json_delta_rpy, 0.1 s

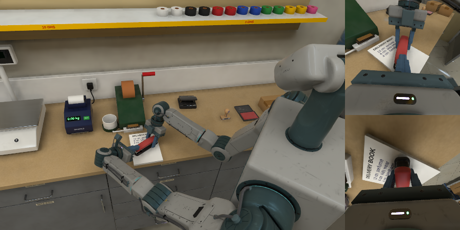R 632 -229 29, 6 34 -94, -98 19 0, 38. L 652 -135 68, -17 -89 -42, -98 17 4, 0. Camera 142 498 1010, 34 -67 -66, -86 -51 7

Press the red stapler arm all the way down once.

{"right": {"grip": 0.25}, "left": {"position": {"x": 0.3, "y": 0.1, "z": -2.7}}}
